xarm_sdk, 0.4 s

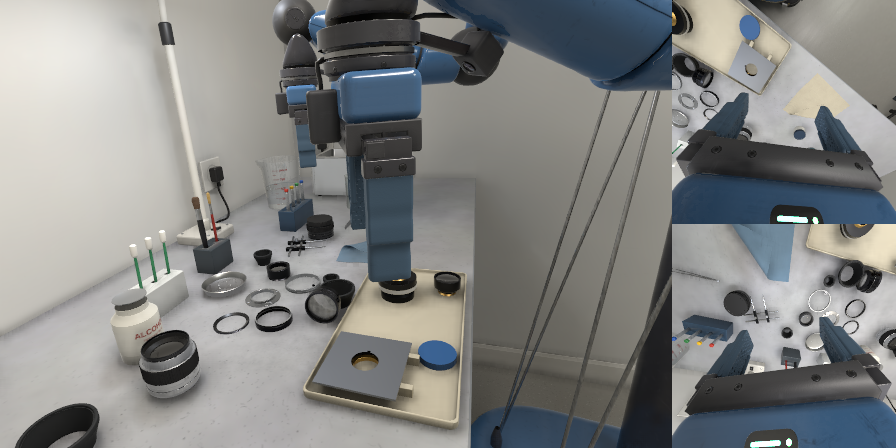R 549 -198 216, 0 0 -100, 0 100 0, 94. L 497 232 216, 0 0 -100, 0 100 0, 94. Base. Camera 544 517 330, -5 -94 -33, -99 8 -7
right.set_servo_cartesian([548.8, -198.1, 215.7, -180.0, 0.0, 180.0])
right.set_gripper_position(850)
left.set_servo_cartesian([497.2, 232.2, 215.5, -180.0, 0.0, -180.0])
left.set_gripper_position(850)
base.move(0.0, 0.0, 0.0)

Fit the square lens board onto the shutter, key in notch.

right.set_servo_cartesian([549.3, -198.4, 215.4, -180.0, 0.0, 180.0])
left.set_servo_cartesian([496.2, 208.9, 187.6, -180.0, 0.0, -184.9])
left.set_gripper_position(488)
base.move(0.3, -0.1, 0.0)
